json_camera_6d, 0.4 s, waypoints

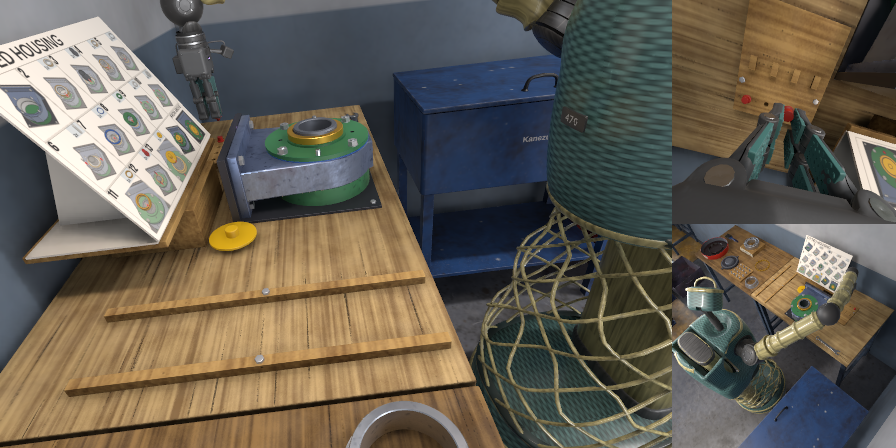R -310 -279 991, 8 82 56, 8 55 -83, 12. Base. Camera 1266, -9 -83 -55
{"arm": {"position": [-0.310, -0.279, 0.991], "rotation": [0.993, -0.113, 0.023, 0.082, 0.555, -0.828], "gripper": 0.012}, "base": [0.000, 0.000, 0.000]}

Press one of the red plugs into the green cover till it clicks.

{"arm": {"position": [-0.229, -0.282, 0.875], "rotation": [0.993, -0.118, 0.018, 0.081, 0.554, -0.829], "gripper": 0.000}, "base": [0.000, 0.000, 0.000]}
